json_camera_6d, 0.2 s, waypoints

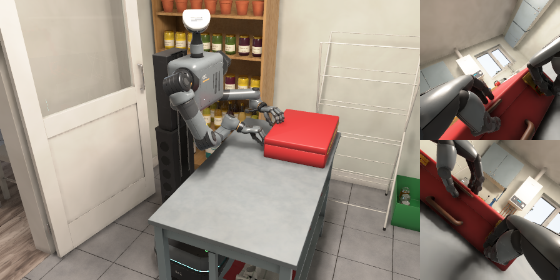R 293 13 2016, 50 83 23, 81 -36 -46, 0, tips 16 40 123, 24 51 125, 6 48 122, -13 51 121. L 383 -97 2091, 41 88 -23, -37 39 84, 39, tips 17 -19 123, 26 -74 125, 6 -75 125, -15 -75 121. Base. Camera 1748, -2 -90 -44
{"right": {"position": [0.293, 0.013, 2.016], "rotation": [0.298, -0.418, 0.858, 0.812, -0.363, -0.458], "gripper": 0.000, "thumb": [0.016, 0.040, 0.123], "index": [0.024, 0.051, 0.125], "middle": [0.006, 0.048, 0.122], "ring": [-0.013, 0.051, 0.121]}, "left": {"position": [0.383, -0.097, 2.091], "rotation": [-0.833, 0.263, -0.486, -0.370, 0.387, 0.844], "gripper": 0.039, "thumb": [0.017, -0.019, 0.123], "index": [0.026, -0.074, 0.125], "middle": [0.006, -0.075, 0.125], "ring": [-0.015, -0.075, 0.121]}, "base": [0.000, 0.000, 0.000]}

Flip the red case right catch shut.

{"right": {"position": [0.301, 0.017, 2.014], "rotation": [0.298, -0.417, 0.859, 0.813, -0.360, -0.457], "gripper": 0.000, "thumb": [0.016, 0.045, 0.122], "index": [0.024, 0.050, 0.124], "middle": [0.006, 0.052, 0.124], "ring": [-0.013, 0.052, 0.121]}, "left": {"position": [0.382, -0.089, 2.096], "rotation": [-0.834, 0.250, -0.492, -0.389, 0.367, 0.845], "gripper": 0.024, "thumb": [0.017, -0.019, 0.123], "index": [0.026, -0.074, 0.125], "middle": [0.006, -0.054, 0.119], "ring": [-0.015, -0.074, 0.121]}, "base": [0.000, 0.000, 0.000]}
